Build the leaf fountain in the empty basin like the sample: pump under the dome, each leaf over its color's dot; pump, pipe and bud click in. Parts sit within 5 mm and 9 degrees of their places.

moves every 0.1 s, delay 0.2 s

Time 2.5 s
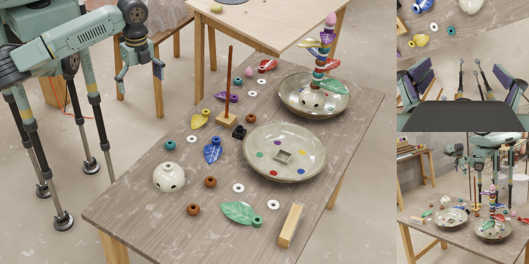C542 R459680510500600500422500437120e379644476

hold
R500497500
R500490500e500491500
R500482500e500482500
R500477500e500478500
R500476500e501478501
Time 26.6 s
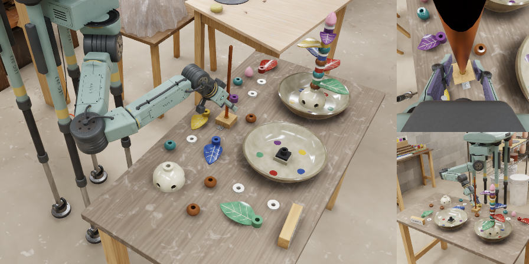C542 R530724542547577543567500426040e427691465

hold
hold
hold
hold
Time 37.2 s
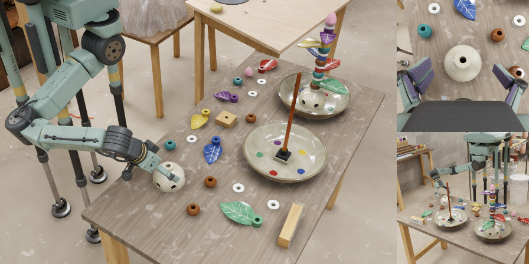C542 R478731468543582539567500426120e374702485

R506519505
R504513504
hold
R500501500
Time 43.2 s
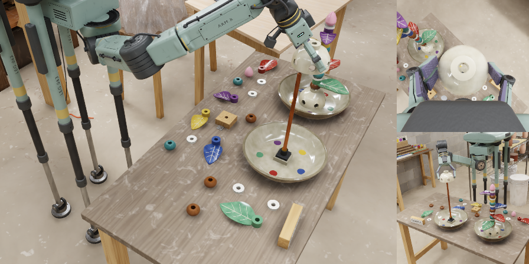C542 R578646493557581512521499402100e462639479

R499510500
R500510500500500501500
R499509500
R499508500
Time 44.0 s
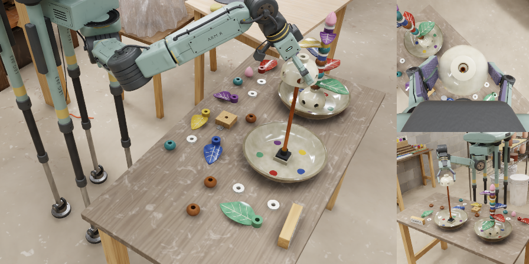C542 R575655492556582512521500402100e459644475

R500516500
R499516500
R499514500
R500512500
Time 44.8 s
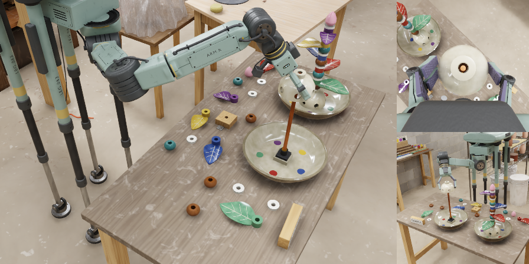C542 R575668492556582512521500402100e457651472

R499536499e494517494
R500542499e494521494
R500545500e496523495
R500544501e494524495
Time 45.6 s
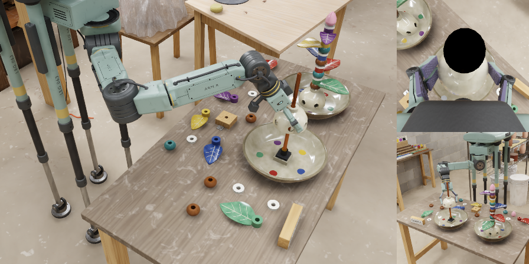C542 R575702492556582512521500402100e453668468

R499544500e498523500
R499544500e496520500
R499539500
R500531500
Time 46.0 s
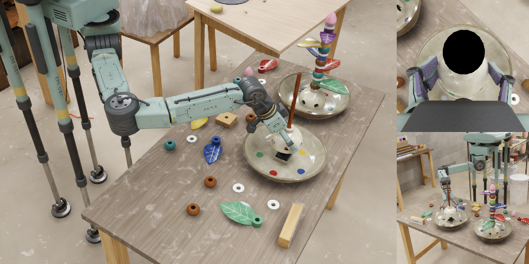C542 R575723492556582512522500402100e452678468

R500521500
R500512500
R499505500
hold
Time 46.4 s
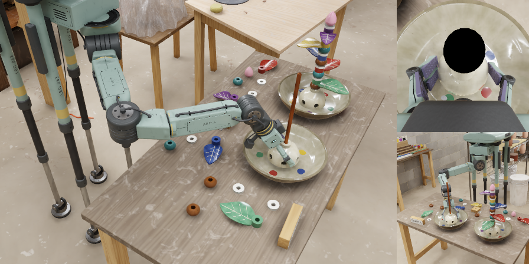C542 R575735492556582512522500402100e452684469

hold
hold
R500500500500500500520
hold
hold
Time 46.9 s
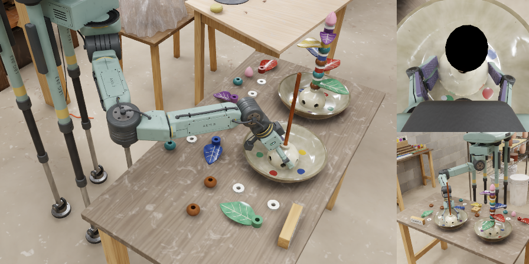C542 R575736492556582512521500402100e451685469

hold
hold
hold
R497495499
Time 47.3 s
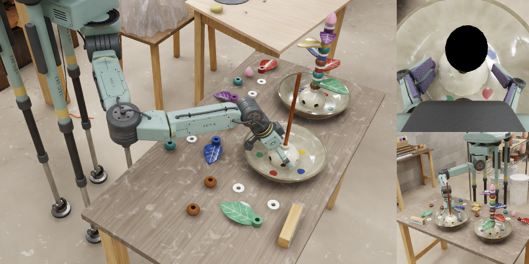C542 R575736492556582512521500402120e451685469

R493487498
R487477497e486485494
R481468496
R473466493500500502500
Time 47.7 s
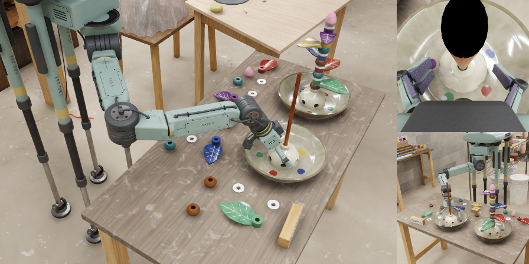C542 R572732492556582512521500402120e448681467

R464470489499501504500
R459481486499501504460e465484493
R454491483500500503460
R452498480500500502460
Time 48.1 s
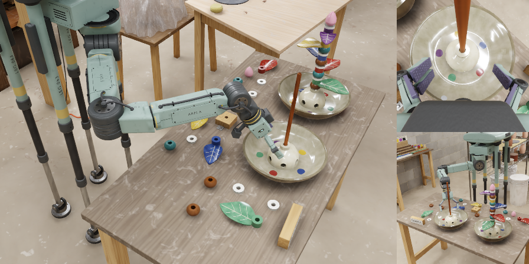C542 R559719488554584510520499402120e436674464

R453503478500500502460e453504500
R454507478501500502460e454505502
R454510476500499502460e455507505
R456512475500499503467e460507506
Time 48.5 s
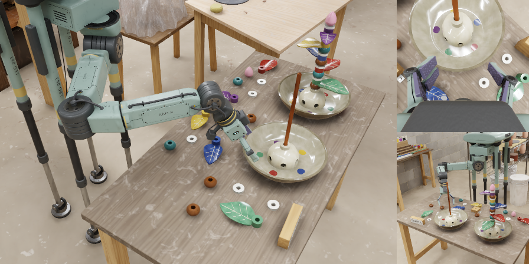C542 R539718479552585510520499402095e415675464

R459510476499500505500e468500507
R464512480499501506500e475501506
R472510486500500503500e479502506
R480510491500499501500
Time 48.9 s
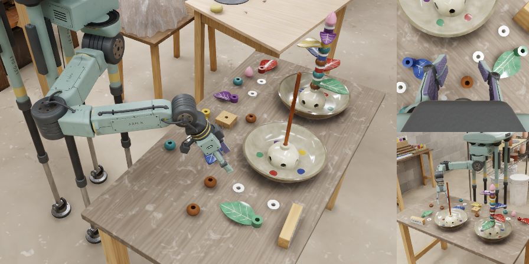C542 R520723469547588509520499402059e400677467

R489505494
R496502497
R499501499
hold
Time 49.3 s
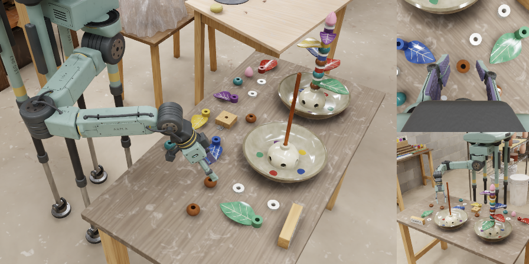C542 R512726465546588510521500402058e394679469

hold
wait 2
R499507500
R499515499
R499521499
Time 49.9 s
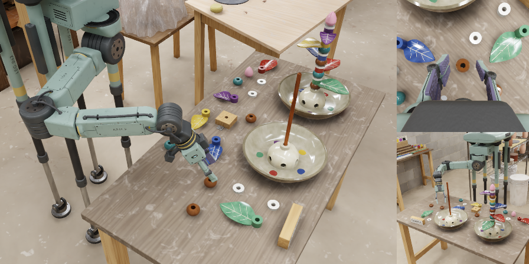C542 R512728465546588509521500402058e394679469

R499521500
R500518500e499505501
R500512500e499504501
R500506500e501502500
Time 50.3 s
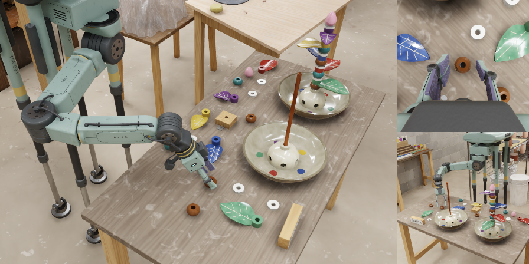C542 R512736465546588510521500402058e394684469

hold
hold
R500499500500500500477
hold
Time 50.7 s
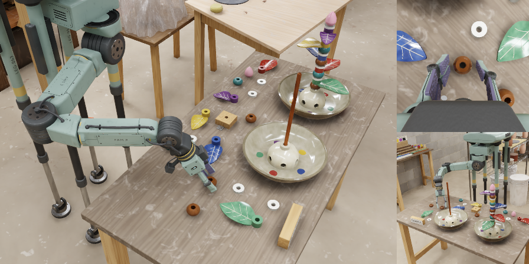C542 R512738465546588510521500402058e394684469

hold
hold
hold
hold
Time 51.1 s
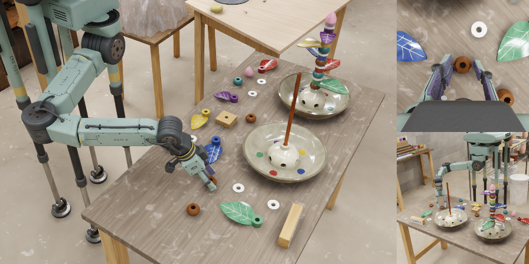C542 R512738465546588510521500402041e394684469

hold
hold
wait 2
R500490501
R502478502
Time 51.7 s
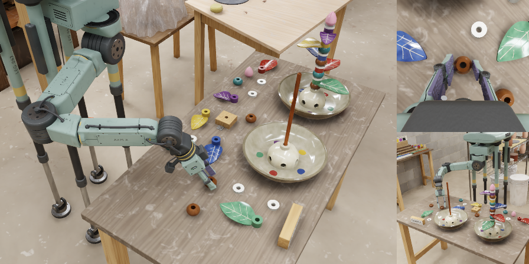C542 R512738465546588510521500402040e394684469

R508467504500500499500
R514460507501500499500e513479494
R519455509e518475493
R522456511e523475492
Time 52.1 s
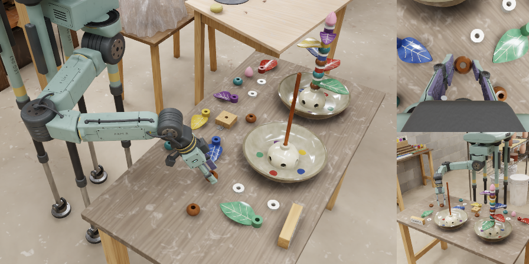C542 R514727466547588510521500402040e397678468

R526456513
R527457513
R527455512e528472497
R527457512e529471499
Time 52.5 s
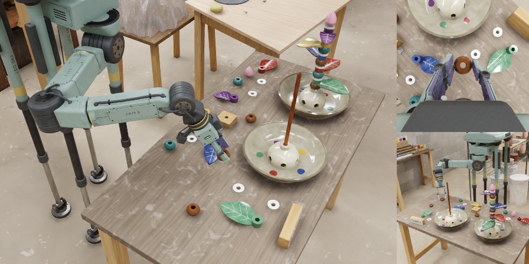C542 R524707471546588510521500402040e409667465

R528458512e531476500
R528457511e532476502
R528457510500499499500e532476504
R527457509e532474507
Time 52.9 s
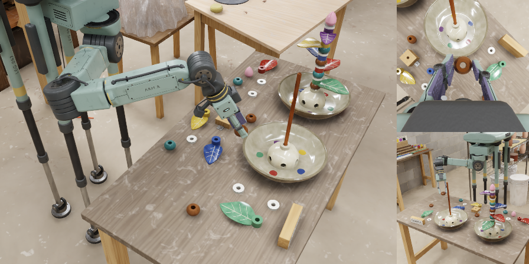C542 R537688477546588510521500402040e423655465

R527457509e532474509
R526456509499500500500e533476511
R526456509e534475514
R527457509
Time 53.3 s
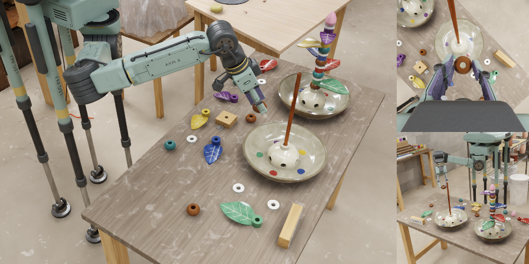C542 R549668481546588511522500402040e437643469

R529457510500500499500e540486517
R530460513e541488519
R529472515e535490519
R527482516500501498500e531499515
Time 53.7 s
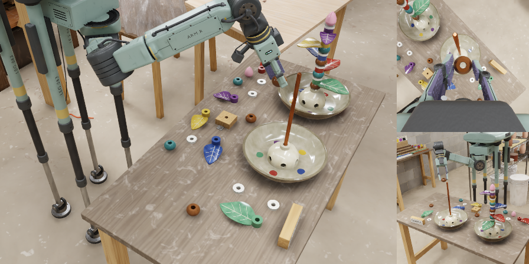C542 R561649485546588511523501403040e455636476

R521494511e521505509
R514500507
R507501504
hold
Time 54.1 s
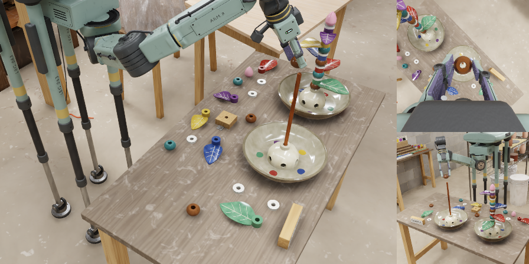C542 R572643491547587511522501402040e465635482

R500500500500500499500
hold
hold
hold
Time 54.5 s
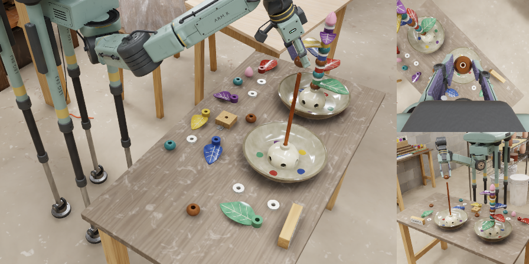C542 R573643491548587511522500402040e465636482

hold
R501506500
R501511500
R501512500
R500511500
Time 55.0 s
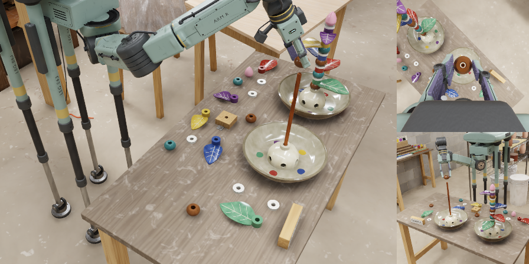C542 R573645492548587511522500402040e465637481

R500509500
R500508500
R500508500
R500509500
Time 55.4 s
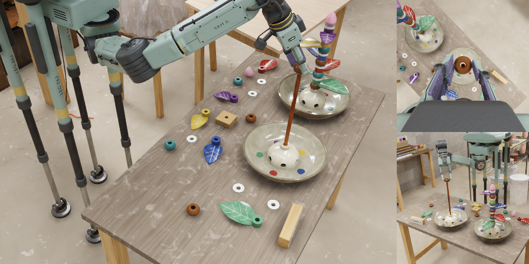C542 R573649492548587511522500402040e464640479

R500511500
R500513500
R500519500e495507495
R500526500
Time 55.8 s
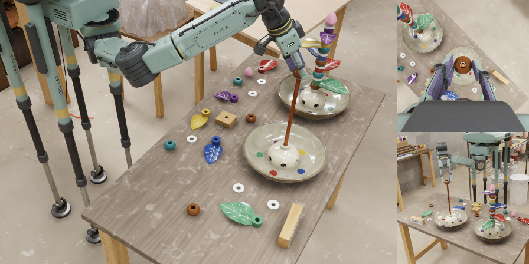C542 R573654492548587511522500402040e463643478

R500535500
R500540500
R500543500e493521491
R500543500e492519492
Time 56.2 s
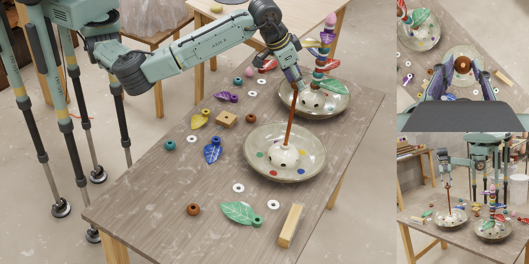C542 R573667492548587511522500402040e461651474

R500543500
R500544500
R500544500
R500543500e495520496
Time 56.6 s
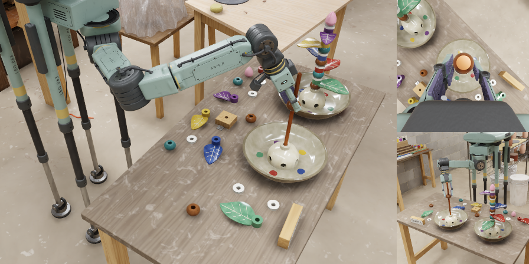C542 R573686492548587511522500402040e458660471

R500543500e496517497
R500541500
R500537500
R500531500
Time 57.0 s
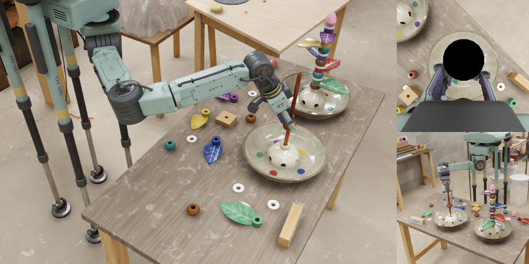C542 R573705492548587511522500402040e456670469

R500520500
R501512500
R501505500
hold
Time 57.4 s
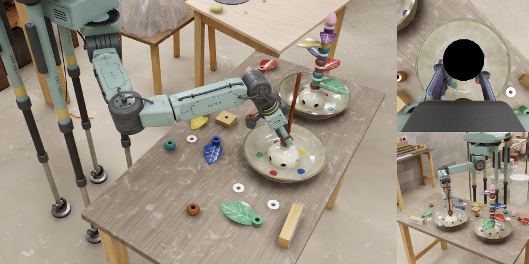C542 R573717492548587511522500402040e455676469

hold
R500500500500500500515
hold
hold
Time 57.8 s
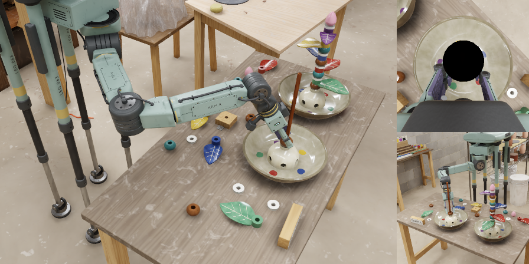C542 R573718492548587511522500402041e455676469

hold
R500500500
hold
R496496499
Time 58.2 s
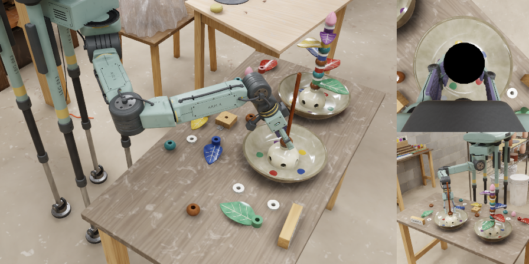C542 R573718492548587511522500402056e455676469

R490489498
R484485494500504500500e484488494
R482486490500509500500
R482488485500514501500
